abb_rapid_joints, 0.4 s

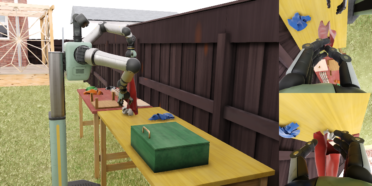R joints 81 44 -115 127 -23 -29 -4, 428 -8 168, 29 57 -77, -89 46 0, 44, tips 0 -31 145, 23 30 146, 0 30 147, -23 30 147. L joints 136 21 -118 102 -72 39 150, 507 110 451, 0 1 -100, -96 27 0, 0, tips 0 7 145, 23 2 145, 0 -8 149, -23 0 145. Torso joints 870. Base. Camera -171 -2020 634, 33 93 -18, 94 -33 1
T_ROB_R: MoveAbsJ [80.8,43.9,-115.2,126.7,-23.1,-28.7,-4.0], vmax, fine, tool0;
T_ROB_R: g_MoveTo 43.7;
T_ROB_R: Set_thumb [0.0,-31.3,145.0];
T_ROB_R: Set_index [23.0,30.4,146.4];
T_ROB_R: Set_middle [0.0,30.1,146.8];
T_ROB_R: Set_ring [-23.0,30.3,146.7];
T_ROB_L: MoveAbsJ [135.8,21.5,-118.4,102.1,-72.4,38.9,150.4], vmax, fine, tool0;
T_ROB_L: g_MoveTo 0.0;
T_ROB_L: Set_thumb [0.0,6.7,144.6];
T_ROB_L: Set_index [23.0,1.9,145.1];
T_ROB_L: Set_middle [0.0,-8.0,149.2];
T_ROB_L: Set_ring [-23.0,-0.3,145.2];
Set_torso [869.9];
Set_base [0.0,0.0,0.0];

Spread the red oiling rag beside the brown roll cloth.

T_ROB_R: MoveAbsJ [80.8,43.9,-115.2,126.6,-23.1,-28.6,-4.0], vmax, fine, tool0;
T_ROB_R: g_MoveTo 42.7;
T_ROB_R: Set_thumb [0.0,-30.9,145.0];
T_ROB_R: Set_index [23.0,30.6,146.4];
T_ROB_R: Set_ring [-23.0,30.5,146.7];
T_ROB_L: MoveAbsJ [135.7,21.5,-118.5,101.9,-72.4,39.0,150.0], vmax, fine, tool0;
T_ROB_L: Set_thumb [0.0,0.0,141.8];
T_ROB_L: Set_middle [0.0,2.4,144.9];
T_ROB_L: Set_ring [-23.0,-0.5,145.1];
